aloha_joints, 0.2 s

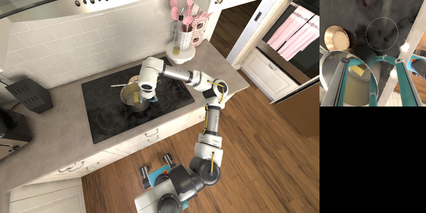R joints 113 43 -78 101 -87 103 74, 557 -134 115, 22 0 -98, -94 27 -21, 0, tips 0 -5 196, 9 6 198, -1 2 195. Torso joints 231. Base. Camera 170 -35 822, 39 -19 -90, -43 -90 0
[1.975, 0.749, -1.356, 1.763, -1.514, 1.800, 1.293, 0.00, 0.000, -0.005, 0.196, 0.009, 0.006, 0.198, -0.001, 0.002, 0.195, 0.231, 0.000, 0.000, 0.000]

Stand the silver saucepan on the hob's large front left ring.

[1.962, 0.603, -1.350, 1.709, -1.528, 1.756, 1.277, 0.20, 0.000, 0.016, 0.187, -0.025, -0.014, 0.179, 0.024, -0.014, 0.181, 0.232, 0.000, 0.000, 0.000]
